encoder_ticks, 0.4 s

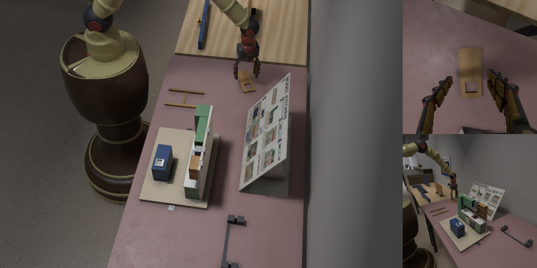R joints 6 34 24 81 1 41 73, 673 -59 51, 0 1 -100, 98 19 0, 80. Torso joints 219. Base. Camera 476 -1524 1511, -1 61 -79, 100 -2 -2
2112,2437,2323,2966,2059,2512,2878,80,219,0,0,2048

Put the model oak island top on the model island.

2113,2464,2335,2955,2058,2478,2877,67,219,0,0,2048
